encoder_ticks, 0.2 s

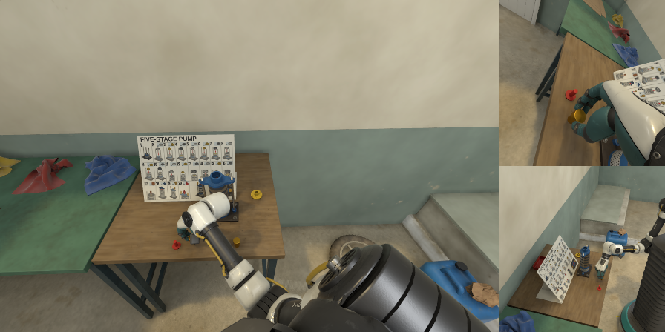R joints 12 0 95 19 -76 -31, 494 -173 67, 0 1 -100, 85 53 0, 19, tips 15 30 124, 24 64 126, 6 64 125, -10 43 56, -22 42 51. Torso joints 444. Base. Head -42 41. Camera 55 -59 756, 57 -50 -65, -67 -75 0
2187,2050,3133,2270,1186,1694,19,15,30,124,24,64,126,6,64,125,-10,43,56,-22,42,51,444,0,0,2048,1574,2510

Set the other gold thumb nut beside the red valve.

2177,2040,3090,2250,1242,1694,4,17,46,119,23,55,123,6,58,122,-10,43,55,-22,42,51,444,0,0,2048,1574,2510
